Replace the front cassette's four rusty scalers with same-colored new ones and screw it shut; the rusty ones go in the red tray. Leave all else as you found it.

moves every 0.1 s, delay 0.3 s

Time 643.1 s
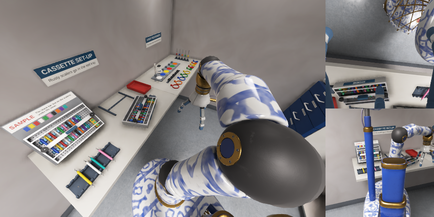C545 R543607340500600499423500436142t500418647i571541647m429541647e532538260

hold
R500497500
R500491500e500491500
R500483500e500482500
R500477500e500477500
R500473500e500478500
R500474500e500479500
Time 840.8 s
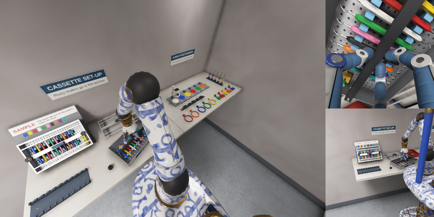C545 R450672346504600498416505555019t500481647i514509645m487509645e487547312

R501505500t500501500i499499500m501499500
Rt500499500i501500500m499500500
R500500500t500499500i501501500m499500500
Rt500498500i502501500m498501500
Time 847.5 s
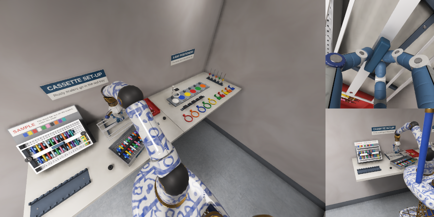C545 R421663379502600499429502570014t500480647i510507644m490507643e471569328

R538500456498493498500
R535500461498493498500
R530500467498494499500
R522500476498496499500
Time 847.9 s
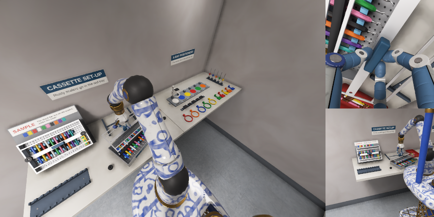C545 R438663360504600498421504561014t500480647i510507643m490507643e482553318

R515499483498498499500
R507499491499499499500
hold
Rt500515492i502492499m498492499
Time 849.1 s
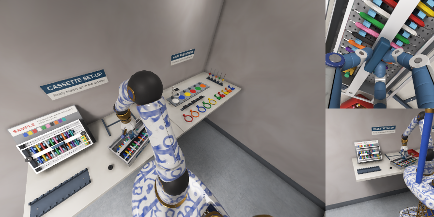C545 R450665346505600496417507555014t500480646i510507644m490507643e490545309

R500504500501500501500
R500504500
R500502500500500500500
hold
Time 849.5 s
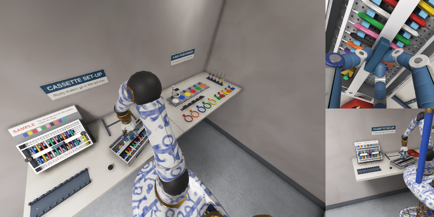C545 R450667346505600497417506555014t500480646i510507644m490507643e489546310

hold
hold
R501501500
R501504500
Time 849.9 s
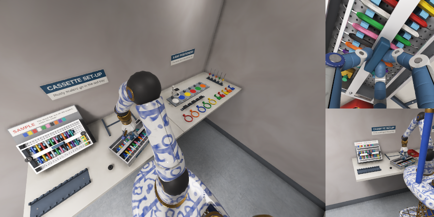C545 R450668347505600497417506555014t500480646i510507644m490507643e488546311

R500505500
R500505500t500511495i501494499m499494499
R500503500t500504499i500498500m500498500
Rt500499500i501500500m499500500
Rt500499500i502501500m498501500
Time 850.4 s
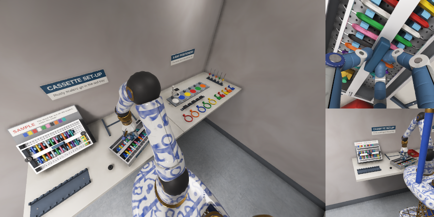C545 R450669347505600497417506555014t500480646i510507644m490507643e488547311

Rt500499499i503501500m497501500
Rt500498499i503501500m497501500
Rt500495500i507503501m493503501
Ri508504502m492504502
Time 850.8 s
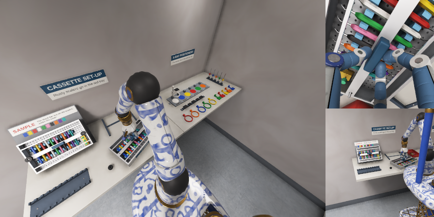C545 R450670347505600497417506555017t500478647i511508644m489508643e487547312

Rt500498500i508504502m492504502
Ri506503502m494503502
hold
hold
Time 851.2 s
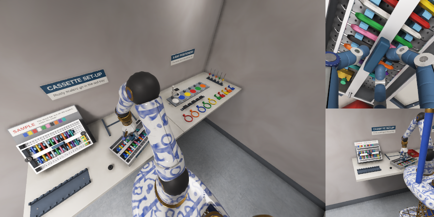C545 R450670347505600497417506555030t500473646i518511645m482511644e487547312

R500488499
R499476497500499500500t500498500i502501500m498501500
R494474489500496501500
R487480478500491501500
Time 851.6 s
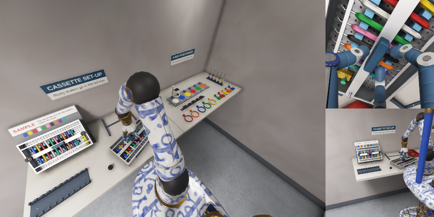C545 R450670347505600497417506555036t500474646i522513646m478513646e487547312

R478489464500485501500
R471496453500481502500
R467499446500478502500
R467500444500477502500
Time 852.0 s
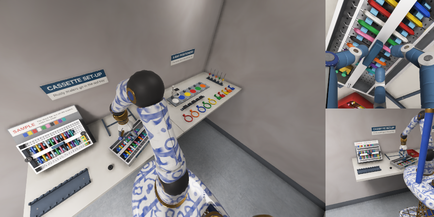C545 R446660340504600498412505548040t500472646i524514646m476514646e490543305

R467500444500477502500
R469501447499478502500
R474509456499482502500
R480518467500487501500
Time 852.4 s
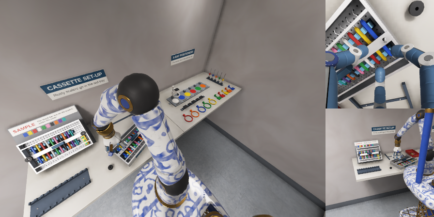C545 R433660318502600500402502518040t500472646i524514646m476514646e487541298

R489523481500492501500
R496521492
R500513498
hold
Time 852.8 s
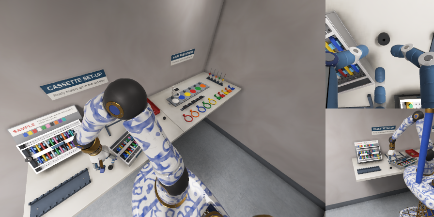C545 R423665301501600500400501494040t500472646i524514646m476514646e480543296

hold
hold
hold
R500508501
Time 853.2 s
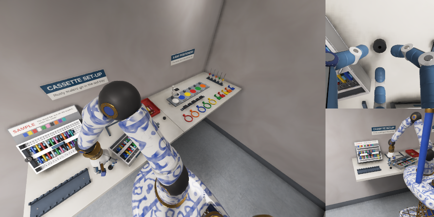C545 R422669300500600500400500493040t500472646i524514646m476514646e476546297

R500515501
R499517501
R500515501
R500512500
R500511500
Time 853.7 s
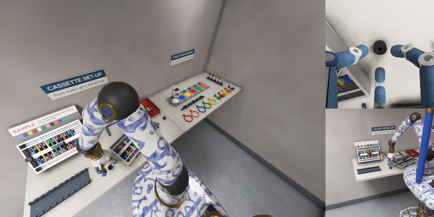C545 R422672300500600500400500493040t500472646i524514646m476514646e474547298

R500510500
R501509500
hold
hold
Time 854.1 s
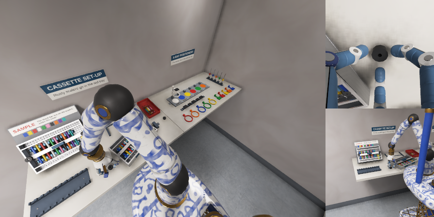C545 R422678301500600500400500493040t500472646i524514646m476514646e470550300

R500500500
Rt500504500i496498500m503498500
hold
Ri496498500
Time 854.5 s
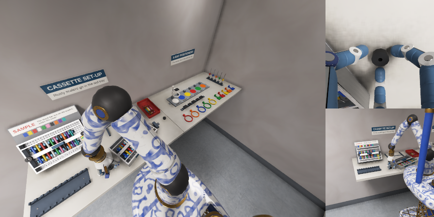C545 R422680301500600500400500493040t500472646i524514646m476514646e468551300

Rt500504500i496497500m503498500
hold
Rt500504500i496497500m503498500
Rt500504500i496498500m503498500
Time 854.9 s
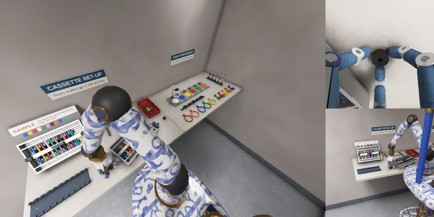C545 R422681301500600500400500493032t500476646i520512646m479513646e468551300

Ri496498500
Rt500502499i497498498m502498499
Rt500508497i489493494m511494495
Rt500514493i482489489m519490490
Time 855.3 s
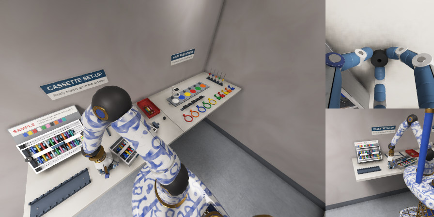C545 R422681301500600500400500493025t500480646i517510647m481511646e468551300

Rt500516492i480488488m521489488
hold
hold
R500493500500490500500m519489489
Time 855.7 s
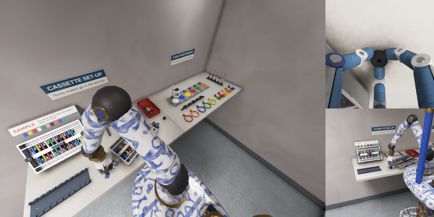C545 R422681301500600500400500493022t500481646i515509646m483510646e468551300

R500486500500478500500
R500478500500466500500
R500473500500457500500
R500469501500450500500
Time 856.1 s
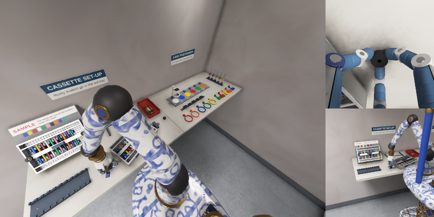C545 R422679301500600500401500483022t500481646i515509646m483510646e469551300

R502468502500446500500
R506475509500444500500
R511486517500444500500
R515495524500444500500e522503523
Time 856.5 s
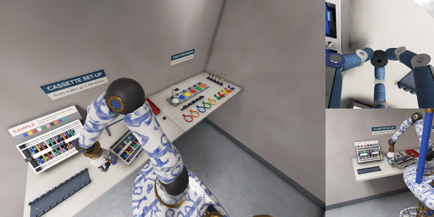C545 R422667301500600500431500428022t500481646i515509646m483510646e477547303

R517499527500445500500
R517500526500451500500
R515501522500458500500
R511501516501469500500
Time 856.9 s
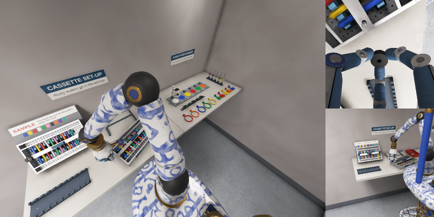C545 R427662308500600500505500400022t500481646i515509646m483510646e487545309

R507500511501478500500
R503500505500488500500
R501500502
hold
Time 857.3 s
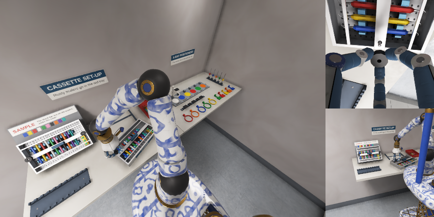C545 R433662317500600500556500417022t500481646i515509646m483510646e495548316

hold
R500505500
R501510501
R501511501i482487488m520490488
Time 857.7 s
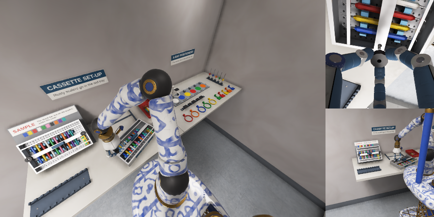C545 R433662318500600500562500421022t500481646i515509646m483510646e496548318

R500508501
R500506500
R500504500
R500504500
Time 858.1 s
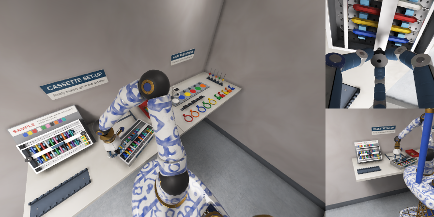C545 R433666318500600500562500421022t500481646i515509646m483510645e495549319

R500505500i480489488m518489489
R500505500
R501504500
hold
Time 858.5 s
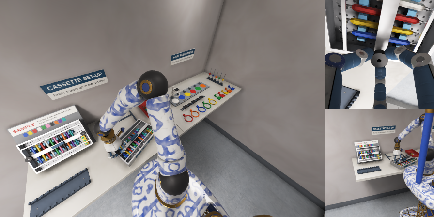C545 R433668318500600500562500421022t500481646i516508646m484510645e494550320

hold
hold
R501501500500524500500
R501500500500547500500
R501500500500558499500
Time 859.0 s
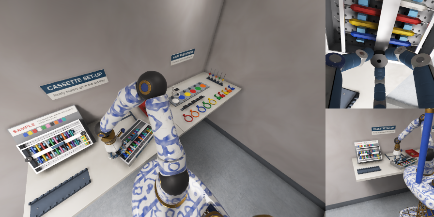C545 R433669318500600500562500421022t500481646i515509646m483510645e493551321

R501500500500559500500
R501500500500559500500
R501500501500559500500
R500500501499559500500
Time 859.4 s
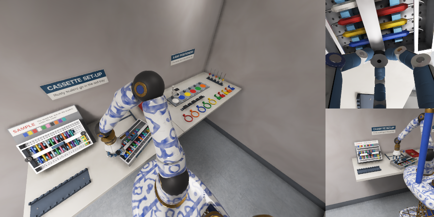C545 R433669318500600500513500401022t500481646i515509646m483510645e490548316

R500500501499559500500
R500500501500558500500
R500500500500558500500
R501500501500559500500
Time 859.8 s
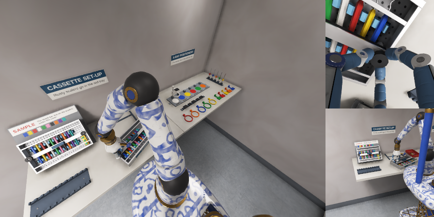C545 R433669318500600500434500425022t500482645i515509646m483511645e487546309

R501500501500559500500
R500500501500559500500
R500500501499558500500
R500499501499558500500i479489488m517487490
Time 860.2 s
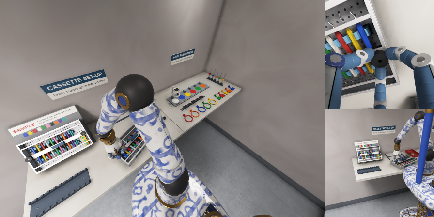C545 R433669317500600500400500499022t500482645i516509646m484511645e483544302

R500499501500559500500
R501500501500559500500
R501500501500558500500
R501499502500558500500
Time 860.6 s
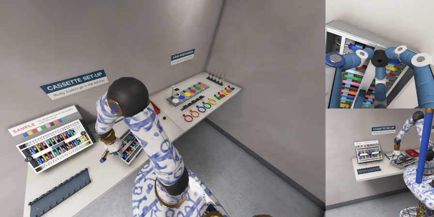C545 R433669317500600499433500574022t500481645i516508646m484511645e481544298

R501499502500559500500
R501500501500559500500e495500493
R501500501500558500500
R501499501500558500500
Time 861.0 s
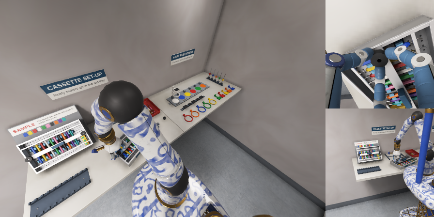C545 R433669318500600500511500599022t500481646i516508646m484509645e478543293

R501499501500558500500i481491489m518490490
R501499501500559500500
R501499501500555500500t500513494i486493492m515492492
R500499501500534500500t500504498i495497498m505497498
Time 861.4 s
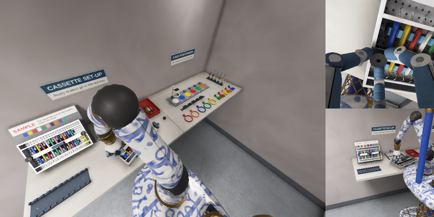C545 R433669318500600500582500557022t500480646i515508646m483509645e476544290

R500499501500507500500t500499500i501500500m500500499
R501499501501477500500t500498500i501500500m499500500
R501500500501454500500t500498500i502500500m500501500
R500500499500444500500t500498500i503501500m500502500
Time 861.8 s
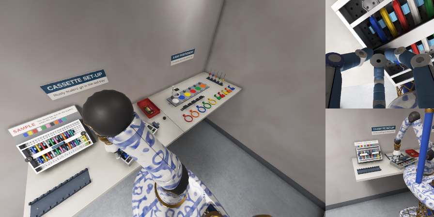C545 R433669318500600500599500489023t500480646i515509646m482509646e474544286

R500500500500442499500t500497500i504502500m498503500
R500500500500442499500t500497500m498501500
R500500500500441500500t500498500i503502500
R500499500500442500500i503502500m499501500
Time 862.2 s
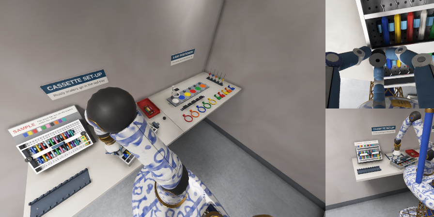C545 R433669318500600500591500541028t500477646i517509646m480510646e475544288

R500499500500442500500i503502500
R500500500500442500500m499502500
R500500500500442500500t500499500
R501500499500442500500
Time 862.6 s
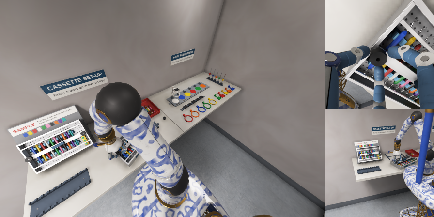C545 R433669318500600500530500595034t500474646i520512646m478511646e478543292

R501500500500442500500
R500500500500442500500
R500500500500442500500
R500499500500442500500
